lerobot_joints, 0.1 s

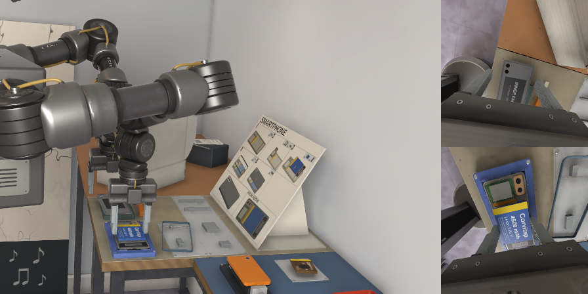R joints 101 3 -111 122 -67 -1 131, 374 -45 836, 0 0 -100, 97 -24 0, 64. L joints 109 19 -125 128 -71 -4 93, 423 232 845, 8 23 -97, 98 -19 3, 89. Torso joints 664. Camera -146 -1227 1366, 52 82 -23, 85 -52 9
{"right_j1.pos": 101.2, "right_j2.pos": 2.8, "right_j3.pos": -110.6, "right_j4.pos": 121.7, "right_j5.pos": -67.1, "right_j6.pos": -0.5, "right_j7.pos": 130.8, "right_grip.pos": 58, "left_j1.pos": 108.9, "left_j2.pos": 19.0, "left_j3.pos": -125.0, "left_j4.pos": 128.0, "left_j5.pos": -70.8, "left_j6.pos": -3.7, "left_j7.pos": 92.7, "left_grip.pos": 81, "t1.pos": 663.9}

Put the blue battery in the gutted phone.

{"right_j1.pos": 100.5, "right_j2.pos": 2.7, "right_j3.pos": -111.0, "right_j4.pos": 121.3, "right_j5.pos": -67.0, "right_j6.pos": -1.2, "right_j7.pos": 130.4, "right_grip.pos": 55, "left_j1.pos": 108.9, "left_j2.pos": 19.1, "left_j3.pos": -125.0, "left_j4.pos": 128.0, "left_j5.pos": -70.8, "left_j6.pos": -3.7, "left_j7.pos": 92.7, "left_grip.pos": 81, "t1.pos": 663.9}
